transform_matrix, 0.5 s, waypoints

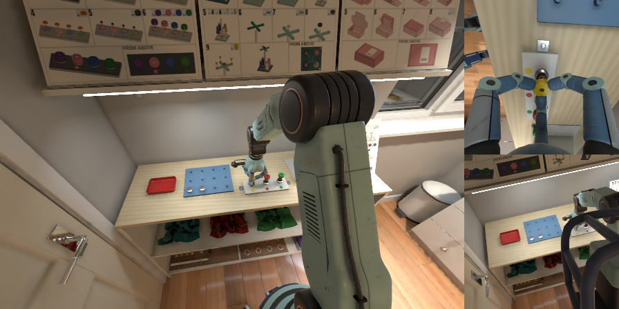R 457 -121 65, 0 0 -100, 72 -69 0, 21, tips 0 -19 132, 16 10 132, -16 9 132. Base. Head -25 42. Camera 48 175 666, 67 -31 -67, -42 -91 0
matrix: 0.690 0.723 0.003 0.457 0.723 -0.690 0.000 -0.121 0.002 0.002 -1.000 0.065; gripper: 0.021; thumb: 0.000 -0.019 0.132; index: 0.016 0.010 0.132; middle: -0.016 0.009 0.132
base: 0.000 0.000 0.000
head: -0.435 0.732

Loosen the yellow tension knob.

matrix: -0.304 0.953 0.004 0.456 0.953 0.304 -0.006 -0.121 -0.007 0.002 -1.000 0.066; gripper: 0.006; thumb: 0.000 -0.011 0.127; index: 0.004 0.003 0.124; middle: -0.003 0.002 0.124
